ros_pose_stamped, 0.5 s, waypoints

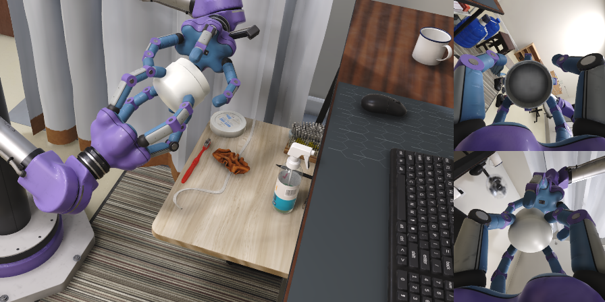R 615 13 279, 25 90 36, -43 -23 87, 86, tips 0 -51 178, 54 0 178, 0 54 178, -51 0 178. L 619 51 294, 22 -97 -13, 32 -5 95, 128, tips 0 74 179, 73 0 179, 0 -73 179, -74 0 179. Camera 1060 -666 849, -32 69 -65, 86 49 10
right_pose: {position: {x: 0.6150, y: 0.0135, z: 0.2785}, orientation: {x: -0.024, y: 0.563, z: 0.784, w: 0.259}}
right_gripper: {position: 0.0855}
right_thumb: {thumb_x: 0.0000, thumb_y: -0.0513, thumb_z: 0.1784}
right_index: {index_x: 0.0544, index_y: 0.0001, index_z: 0.1783}
right_middle: {middle_x: 0.0001, middle_y: 0.0538, middle_z: 0.1783}
right_ring: {ring_x: -0.0512, ring_y: 0.0002, ring_z: 0.1783}
left_pose: {position: {x: 0.6195, y: 0.0514, z: 0.2941}, orientation: {x: 0.726, y: 0.195, z: -0.024, w: 0.659}}
left_gripper: {position: 0.1277}
left_thumb: {thumb_x: 0.0000, thumb_y: 0.0739, thumb_z: 0.1786}
left_index: {index_x: 0.0735, index_y: 0.0000, index_z: 0.1788}
left_middle: {middle_x: 0.0001, middle_y: -0.0735, middle_z: 0.1788}
left_ring: {ring_x: -0.0737, ring_y: -0.0001, ring_z: 0.1788}

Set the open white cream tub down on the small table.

right_pose: {position: {x: 0.6148, y: 0.0137, z: 0.2789}, orientation: {x: -0.024, y: 0.563, z: 0.785, w: 0.259}}
right_gripper: {position: 0.0706}
right_thumb: {thumb_x: 0.0010, thumb_y: -0.0252, thumb_z: 0.1684}
right_index: {index_x: 0.0174, index_y: 0.0032, index_z: 0.1643}
right_middle: {middle_x: 0.0051, middle_y: 0.0159, middle_z: 0.1624}
right_ring: {ring_x: -0.0203, ring_y: -0.0019, ring_z: 0.1663}
left_pose: {position: {x: 0.6195, y: 0.0516, z: 0.2942}, orientation: {x: 0.726, y: 0.196, z: -0.025, w: 0.659}}
left_gripper: {position: 0.0913}
left_thumb: {thumb_x: 0.0000, thumb_y: 0.0537, thumb_z: 0.1787}
left_index: {index_x: 0.0541, index_y: 0.0000, index_z: 0.1789}
left_middle: {middle_x: 0.0001, middle_y: -0.0541, middle_z: 0.1789}
left_ring: {ring_x: -0.0544, ring_y: -0.0001, ring_z: 0.1788}
